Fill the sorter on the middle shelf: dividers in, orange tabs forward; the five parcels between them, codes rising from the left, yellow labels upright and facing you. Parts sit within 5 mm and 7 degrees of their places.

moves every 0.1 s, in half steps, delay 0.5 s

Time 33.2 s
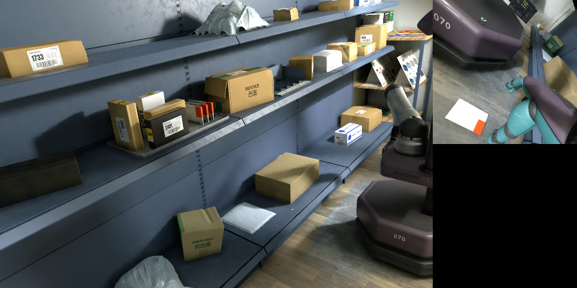C523 R746752717498600502428499431094t515492624i524602625m507602625r491540566l479539560e728634695

R500554500e500556500
R500552500e500554500
R500550500e500552500
R500548500e500550500
R500548500e500550500
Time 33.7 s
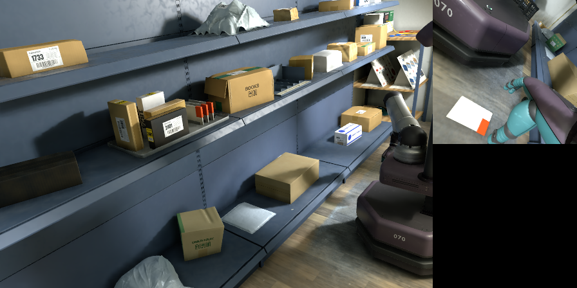C523 R746763717498600502428499431094t515492624i524602625m507602625r491540566l479539560e728645695

R500548500e500550500
R501550498e500550500
R501548498e500550500
R501546498e501548498
R500542500e499546497
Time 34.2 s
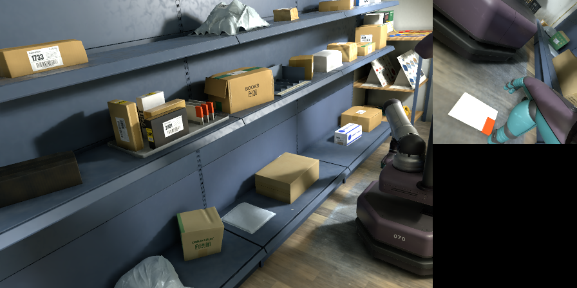C523 R746773717498600502428499431094t515492624i524602625m507602625r491540566l479539560e728655695

R500534500e499538497
R500522500
hold
hold
hold
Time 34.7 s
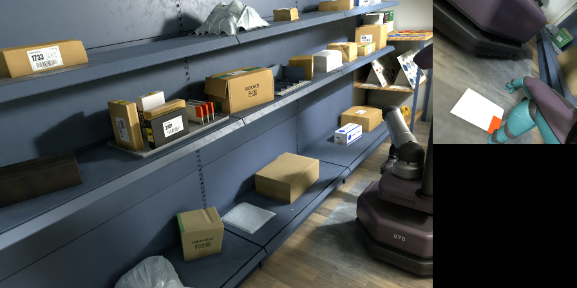C523 R746783717498600502428499431094t515492624i524602625m507602625r491540566l479539560e728665695

hold
hold
R494518500
R487536499500498500500
R481554499
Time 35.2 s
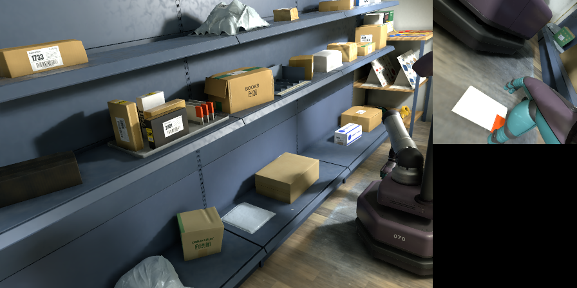C523 R746787717498600502428499431094t515492624i524602625m507602625r491540566l479539560e728668695

R481560499
R484564498502498501500
R490562498503498499500
R494558500
R496552500
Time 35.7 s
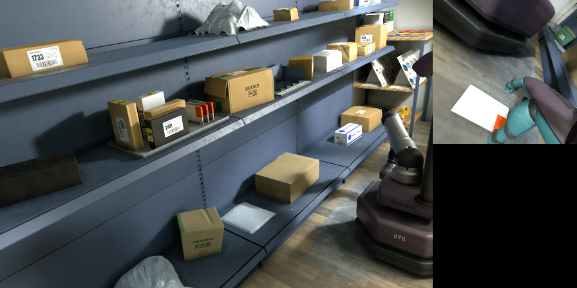C523 R745791717498600502428499430094t515492624i524602625m507602625r491540566l479539560e728672696

R498542499
R500530500
R500518500e511516500
hold
hold
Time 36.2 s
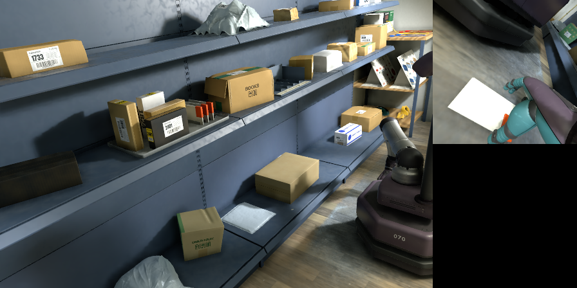C523 R743804717498600502429500430094t515492624i524602625m507602625r491540566l479539560e727682698

Rm499499502
hold
hold
R499508497t500506501i500494501m499493502
R499504497m499493501
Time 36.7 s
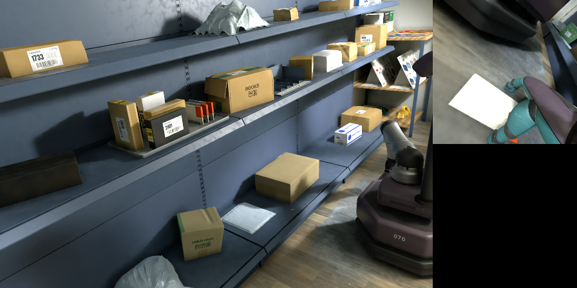C523 R742806717497600502429499430095t515492624i524602625m507602624r491540566l479539560e729684698

Rt500506500i500494500
R500504500t500506500i500496500
Rt500506500i500495500m500493501
Rt500507501i500494501m500498501
Rt500508501
Ri500494501
Ri500494500m500498500
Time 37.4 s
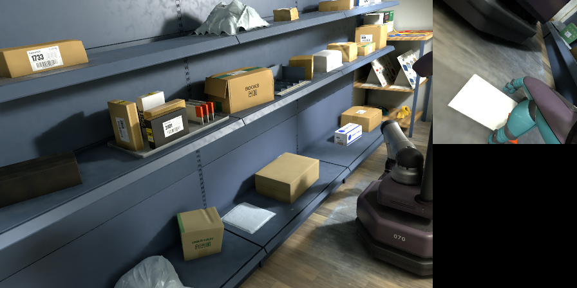C523 R742806717497600502429499430090t515494624i524598625m506601624r491540566l479539560e729684698

Rt500506500i500495500m500499500
Ri500494500
Ri500493501
Rt501507501
Rt501508501i500492501
Ri500493501
Rt500506500
hold
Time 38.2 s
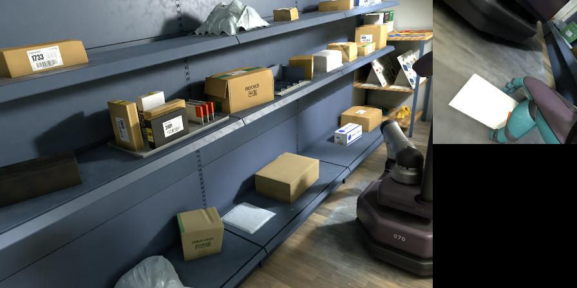C523 R742806717497600502429500430083t514500624i524595625m507602624r491540566l479539560e729683698

R501504498t500506500i499498500
R501502498t500506500
Rt501507501
hold
Rt501503501i500497501m500498501
Rt501512500i500492501m500493501r500500499l500500499
Rt501521499i499488501m500488501r500500497l500500497
Rt502527498i499486501m500486501l501500497
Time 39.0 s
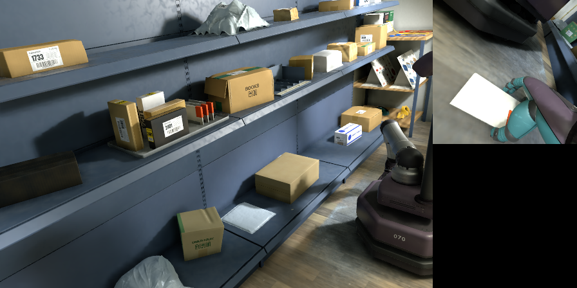C523 R742806717498600502429500430080t514504624i524595625m507602624r491540566l479539560e729683698

Rt502525498i499485501r500500497
Rt502525497i499483500r500500497l501501497
hold
Ri499482500r499500497
R500500500r499500497l500500498
R500492500
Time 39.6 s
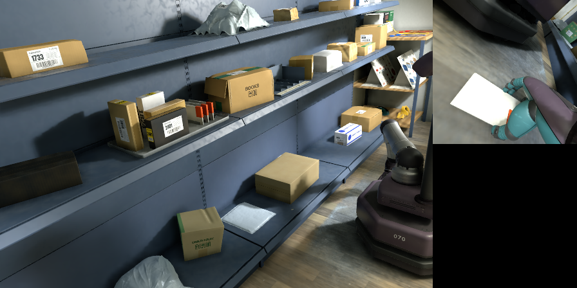C523 R742806717498600502429500430073t514507625i524594625m507596625r491540563l479539557e729683698

R500486500t503523498m499491500r500501497l500500498
R500480500t503518499i499485501m499493500l500501498
R501482498t502514498i499489500m500493499l500501499
R500476500t502515497m500492499r500502500
R500478500t502517497i499488499l500501500
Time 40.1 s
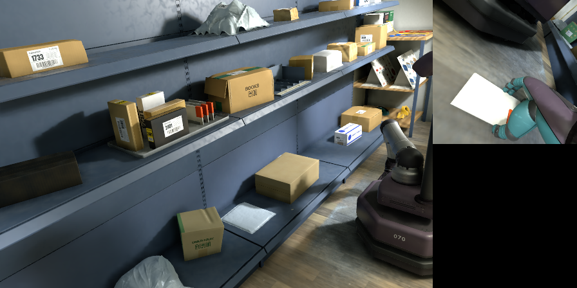C523 R742805717498600502429500430071t514509624i524594625m507596626r490540559l479540553e728683698

Rt502518497m500491499
Rt502520496i499488499r500501499
hold
Rt502522496i499487499m499490499l500500499
hold
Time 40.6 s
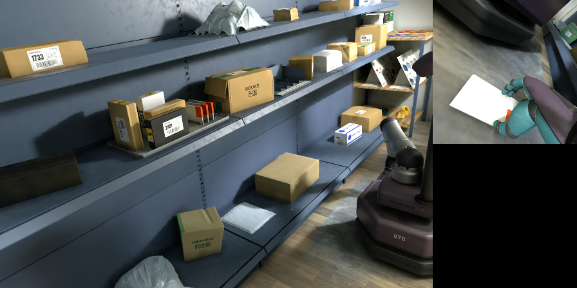C523 R742801717498600503429500430059t514515624i524587626m507591625r490542557l478541552e728679698

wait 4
R497488503500508500500
R491476505500516500500
R486460507500530500500
R481446509500542500500
R478434512500552500500
R475426514499556502500e509426478
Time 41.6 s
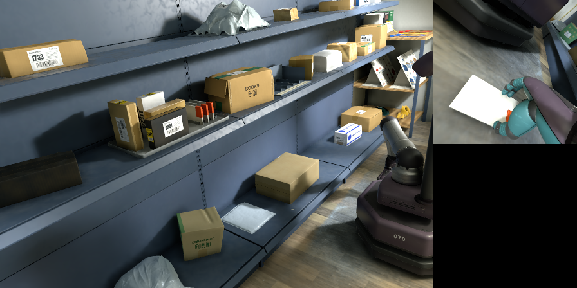C523 R742801717498600502429500430059t514515624i524586625m507591625r490543556l478541551e727678697

R472424515499558502500e507422473
R470426516501560503500
R465430518500562500500
R461438521500562500500
R455446525500562500500
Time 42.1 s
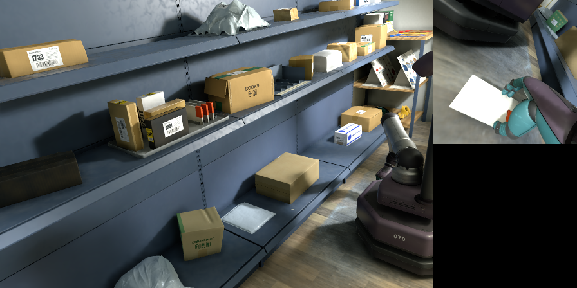C523 R739792719499600503414500449059t514515624i524586625m507591625r490543556l478541551e728668695

R450454527500560500500
R445460529502560501500
R442464530502560501500
R440466531502562501500e474452474
R439468533500562500500e472454473
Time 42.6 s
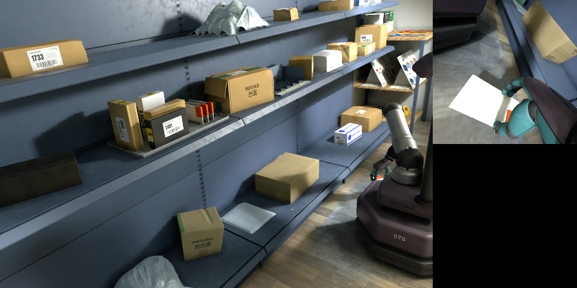C523 R732778722500600503401500489059t514515624i524586625m507591625r490543556l478541551e726653690

R439468533500562500500
R439468533500562500500
R439470533500562500500
R438472535500560500500
R438478535500560500500
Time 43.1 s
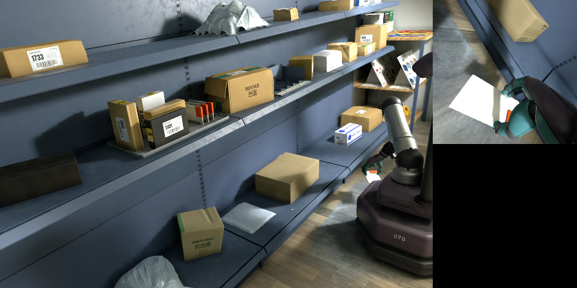C523 R721771729501600503405500532059t514515624i524586625m507591625r490543556l478541551e721643685

R438484535499560502500
R438490535499562502500
R437496537499562502500
R437502537499562502500
R437506537499560502500
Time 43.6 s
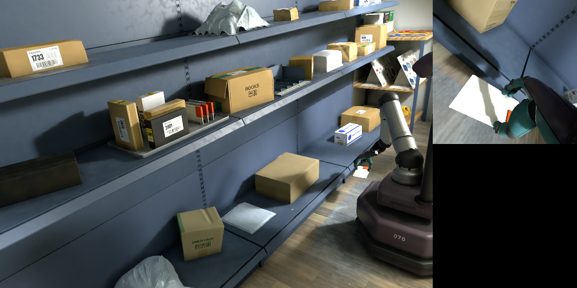C523 R709765736502600502427500568059t514515624i524586625m507591625r490543556l478541551e712636680

R439508538497560501500
R439510538497560501500
R442508537497558501500
R445508534499552502500
R456504527499542502500
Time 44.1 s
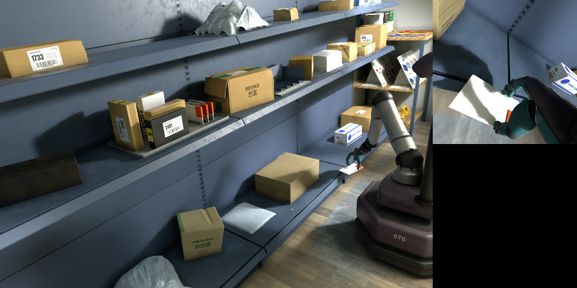C523 R696764744501600500462500593059t514515624i524586625m507591625r490543556l478541551e700635678

R466502520500530500500
R479500513500518500500
hold
R497498503502504501500
R500498500
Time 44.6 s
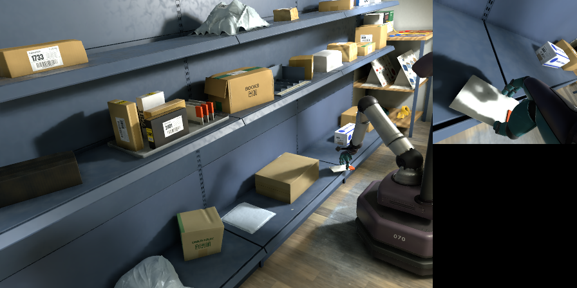C523 R685766751500600498501502600059t514515624i524586625m507591625r490543556l478541551e681641676

hold
hold
R501508498
R502518496
R503524497
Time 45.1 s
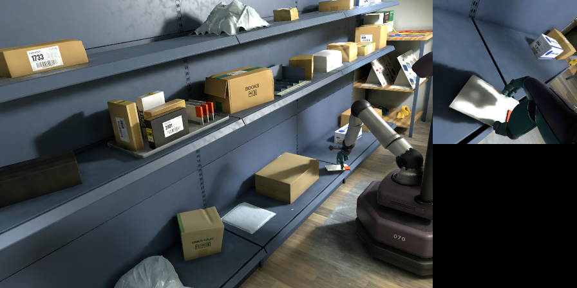C523 R682767753499600498512502599059t514515624i524586625m507591625r490543556l478541551e676643675

R503524497
R503520499
R501516498
R500510500
hold
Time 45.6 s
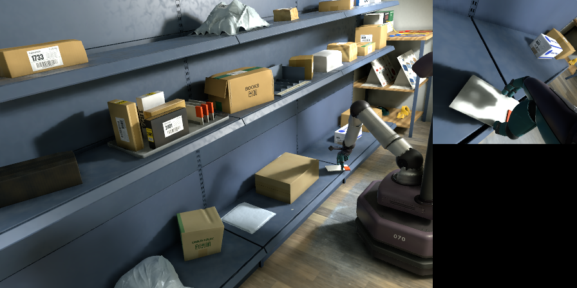C523 R682768753499600498512502599059t514515624i524586625m507591625r490543556l478541551e675645676

hold
hold
Rt503520497i499489500m500492500l500500501
Rt502508499i499495500m500495500r499500503l501498502
Rt502494500i500502500m500499500r500497505l501498505
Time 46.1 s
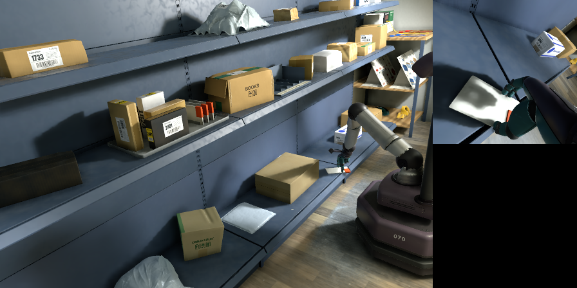C523 R682772753499600498512502599059t514514624i524586625m506590625r490543556l478541551e673647676

Rt501489500i500505500m500501500r500497509l501498507
Rt502487500i500506500
Rt501488500i500506500
Rt501492500i500503500m500502501l500500502
Rt500499500i499500500m500501500
Rt500503500i500499500
hold
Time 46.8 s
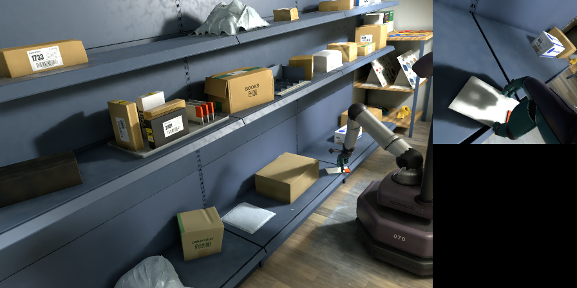C523 R682772753499600499512502599065t515508625i524588626m506590625r490540563l479539557e673647676

hold
Ri500499500
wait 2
R500488500m499500501
R501478498
R500468500
R500468500m500499500
R500476500
hold
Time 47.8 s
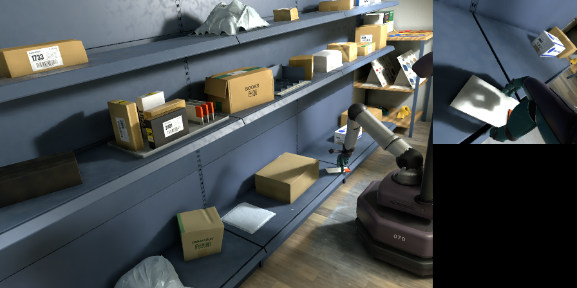C523 R682772753499600498512502599073t516503625i524591625m506591625r490540566l479539560e673647676

hold
hold
R500498500
hold
R505498498498502504500t499511500i500489500m501488500
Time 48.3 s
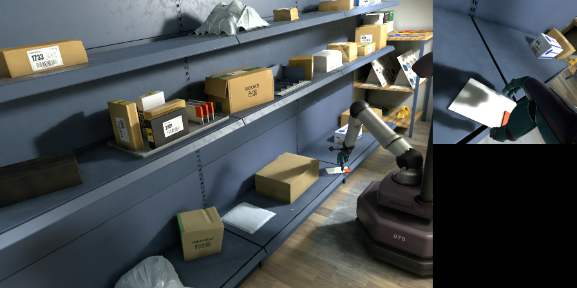C523 R682767752499600498512502599073t516503625i524591625m506591626r490540566l479539560e675643675

R514496497494508508500i500488500
R529496492489516517500t500511500i500489500m500488500
R543492490485526526500t500510500i500488500m500487500
R554492485481534535500t500509500i500488500m500487500
R561490484479538541500t500509500i500489500m500494500
R565488484476540542500t500509500m500495500
R565488484476540542500t500504499i500497499m500496499l500500499
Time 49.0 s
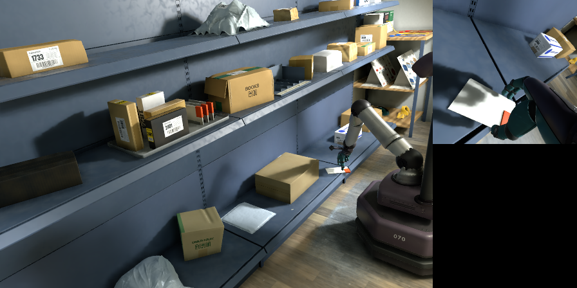C523 R683767752496600496514504599054t515512625i524581626m507580626r490540566l479539560e681641676

R565488484475540544500t500503500i500499500m500498500l501500500
R564490481475540544500t501505498i500497499m500496498l500500499
R559492483475540544500t501512497i499494499m499494498r500500497l500501498
R552494485475540544500t500501500i500501500m500501500r500501500l500500501
R538502487475540544500r500500501l500500501
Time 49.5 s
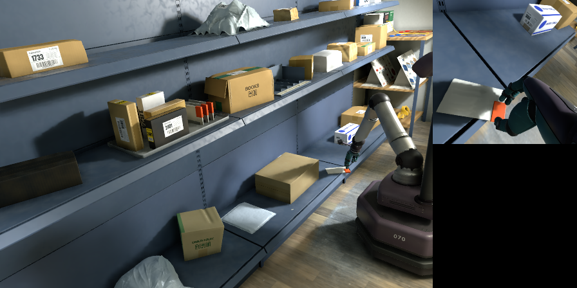C523 R693766749470595487534523591028t515524625i524567626m506568626r490540566l479539560e713637681

R526510489477540545500r500500502
R515516491477540545500e598560488
R505520493475540544500e586564490
R500522496475540544500
R498524495475542544500
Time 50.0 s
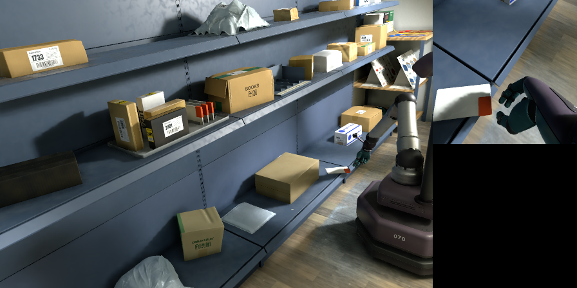C523 R704764745440578485547550573017t516532623i523563625m506563624r490540565l479539559e743642678

R498526495475542544500
R496524494475542544500
R494526493475540544500
R494524493476540542500
R494524493476540542500
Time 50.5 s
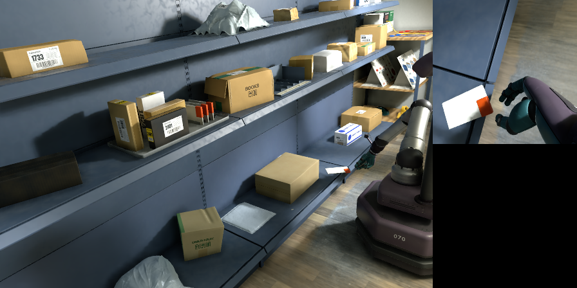C523 R705767744416554494545574549024t515527624i524566625m506566625r490540566l478539560e760655676

R494524493476540542500
R492524492476540542500
R492524492477538540500
R494520493480534537500
R495516496484528528500
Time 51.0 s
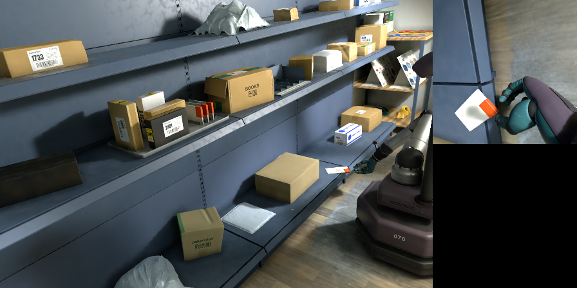C523 R703771743405527514530592524024t515527624i524566625m506566625r490540566l478539560e772669673

R497510497490520520500
hold
hold
hold
hold
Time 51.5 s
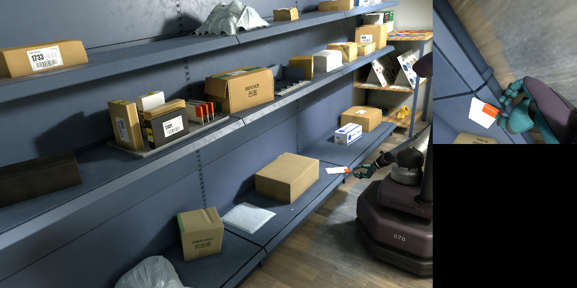C523 R702775743407505536506600504024t515527624i524566625m506566625r490540566l478539560e780683667

R488496504501500498500
R475494507500500496500
R468494509
R470496509500500496500
R472498510499500497500
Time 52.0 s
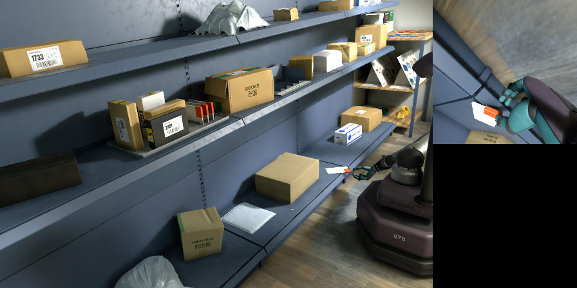C523 R702776743409500542500600500024t515527624i524566625m506566625r490540566l478539560e781685666

R476498512
R477498510
R479498509
R484498507
hold
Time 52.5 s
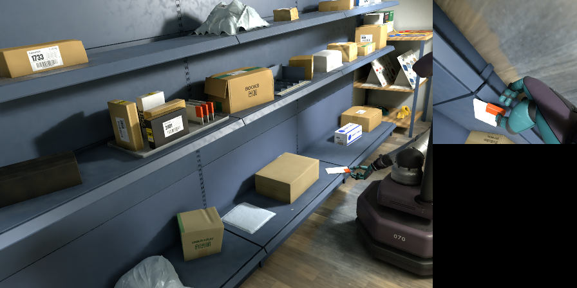C523 R697775745409502542502600500024t515527624i524566625m506566625r490540566l478539560e778684670

hold
hold
R500500500
hold
Rt500505500i500496500m500495500
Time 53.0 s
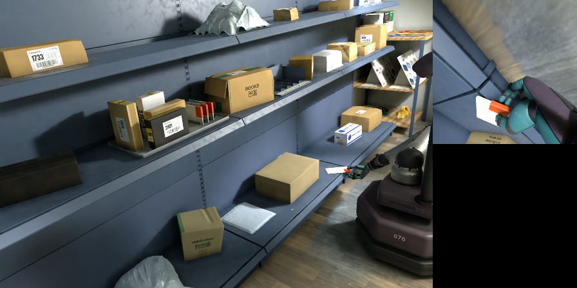C523 R693775746409503542503600499024t515527624i524566625m506566625r490540566l478539560e776684672

hold
Ri500495500m500495500
Rt500504500i500495500m500495500
Rt500503500i500495500m500495500
Rt500503500i500495500m500495500
Rt500504500i500495500m500495500
Rt500499500m500500499
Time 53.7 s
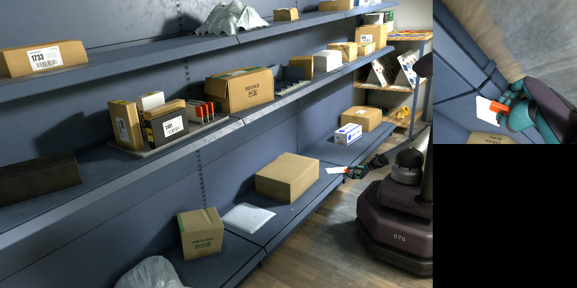C523 R693775747409503542503600499015t515532624i524563625m506562625r490540566l478539560e776684672

Rt501512496i499495498m499494497r500500499l501500499
Rt503525489i497489495m499488493r500500497l501500497
Rt504535483i496485493m499484492
Rt504533484i497485493r500500497
Ri497484493m498484492r500500497l501500497
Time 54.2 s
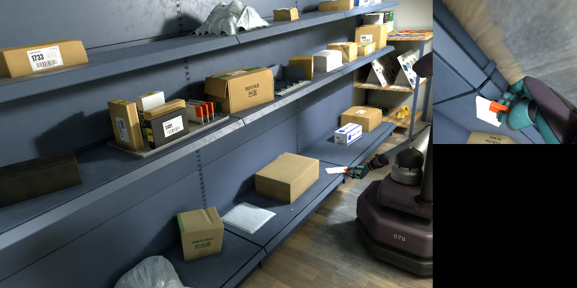C523 R693775747409503542503600499008t515533625i524557626m507557626r490540566l478539560e776684672

hold
Rr500500497
Rr500500497l500500498
hold
hold
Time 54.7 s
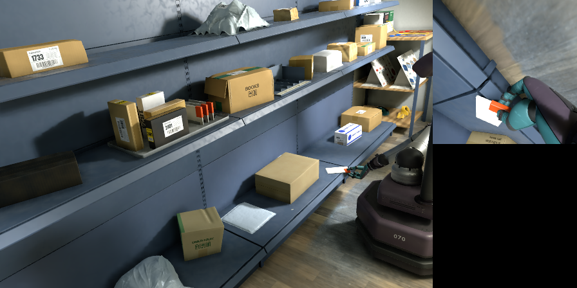C523 R693775746409503542503600499005t516536624i523556625m510556625r490540562l479539556e776684672

Rm496484491r500501498l500501498
hold
hold
Rm503486493r499501499l500501499
hold
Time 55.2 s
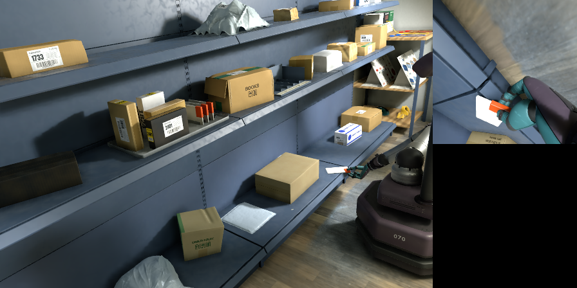C523 R693775747409503542503600499005t516536624i522556625m509556625r491540559l479539553e776684672

hold
R501482498t503532485m500485492r500502499l500501500
R501468498
R499456493495502502500
R495454485488504504500e499454491
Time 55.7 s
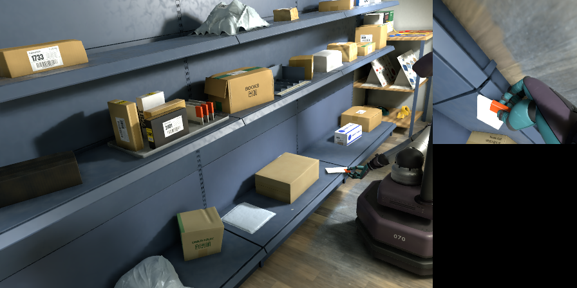C523 R693775746409503542503600500005t516536624i522556625m505556625r490541557l479541551e776684672

R494454474477510508500e495446491
R490456461467514512500
R488454450457518515500
R485452442451520519500
R483448437447522519500
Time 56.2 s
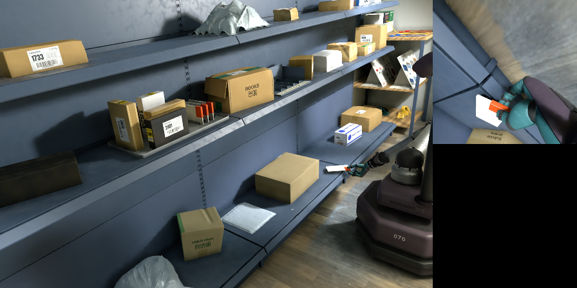C523 R693770746410503543502600497005t516536624i522556625m510555625r490543556l478542551e775678671

R483448437446522521500
R483446437444522520500t501532484m496484491
R484448435445522518500
R483446437445522518500
R483446437445522518500m501486493
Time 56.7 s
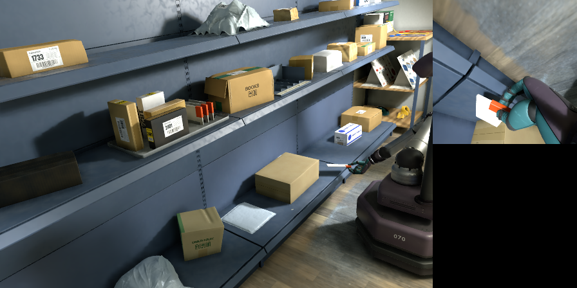C523 R691761736415508553490595469005t516536624i522556625m509555625r490543556l478542551e773664669

R483446437444522520500e481442473
R483446437446522521500i499484493m503488494
R483446437446522521500
R483446437446522521500m503487493
R483446437444522520500t502531485i498485494m501485492
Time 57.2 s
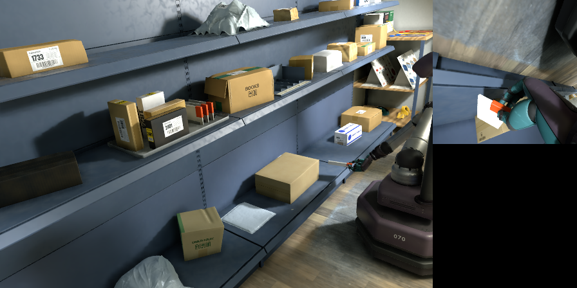C523 R687751724423519561471574439005t515536624i521556625m502555625r490543556l478542551e767648665

R484446439445522518500m499484491
R485450442449522518500i497486494m497482490
R485454446454520518500
R487464458462516514500m502484491
R491472468472512510500i498484493m504486493
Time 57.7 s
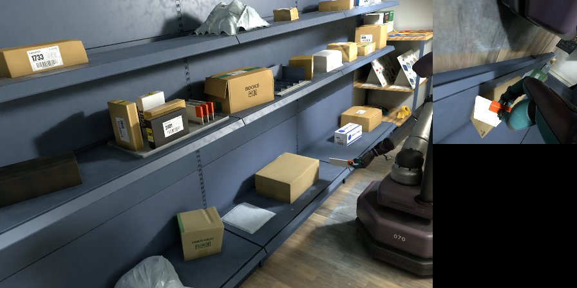C523 R684741711429533563451541423005t515537623i523556625m508557626r490543556l478542551e763638659

R494484482484506507500e501492487
Ri498485493m498483491
hold
R501498498
Rm505486492
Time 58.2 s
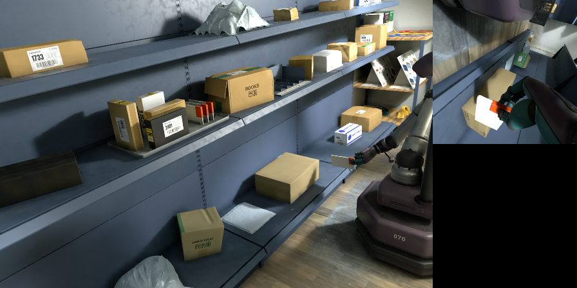C523 R682733701433545560438511422005t514537623i523556625m507557625r490543556l478542551e759630653

R500498500500500500500
R500500500
R500498500i496486494m500482490
R500492500e500492500
R500480500e500482500
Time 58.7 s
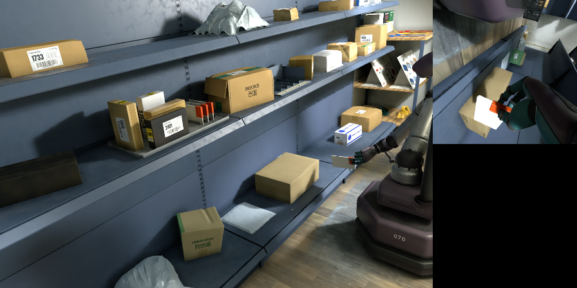C523 R681732700433545559437507423005t514537623i524556625m502556625r490543556l478542551e760630652

R500468500e502470501
R500458500i497484493m505485492e502458501
R500448500e501448498
R501438498e496440494
R501434498e495436491
